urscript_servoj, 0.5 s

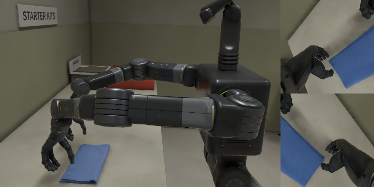R joints 93 30 -103 66 89 -66 27, 587 -191 73, -40 -7 -92, 90 17 -40, 48, tips 15 15 124, 21 79 125, 4 78 125, -13 79 122, -28 81 109. L joints 98 10 -114 63 96 -62 48, 572 38 73, -40 3 -92, -91 9 40, 48, tips 15 -15 124, 21 -78 125, 4 -78 125, -13 -79 121, -28 -81 109. Torso joints 282. Base. Camera 265 851 602, 4 -96 -29, -100 -5 4
servoj([1.6194, 0.5162, -1.7976, 1.1566, 1.5576, -1.1498, 0.4784]) # right
rq_move(127) # right
set_thumb([0.015, 0.015, 0.124]) # right
set_index([0.021, 0.079, 0.125]) # right
set_middle([0.004, 0.078, 0.125]) # right
set_ring([-0.013, 0.079, 0.122]) # right
set_little([-0.028, 0.081, 0.109]) # right
servoj([1.7140, 0.1785, -1.9948, 1.1012, 1.6684, -1.0840, 0.8341]) # left
rq_move(126) # left
set_thumb([0.015, -0.015, 0.124]) # left
set_index([0.021, -0.078, 0.125]) # left
set_middle([0.004, -0.078, 0.125]) # left
set_ring([-0.013, -0.079, 0.121]) # left
set_little([-0.028, -0.081, 0.109]) # left
set_torso([0.282])
set_base([0.000, 0.000, 0.0000])

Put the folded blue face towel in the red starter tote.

servoj([1.6191, 0.5624, -1.7678, 1.2419, 1.5718, -1.0606, 0.2597]) # right
set_ring([-0.013, 0.079, 0.121]) # right
servoj([1.7467, 0.2446, -1.9875, 1.2816, 1.6098, -0.9671, 0.6974]) # left
set_index([0.021, -0.079, 0.125]) # left
set_little([-0.027, -0.081, 0.109]) # left
set_torso([0.283])
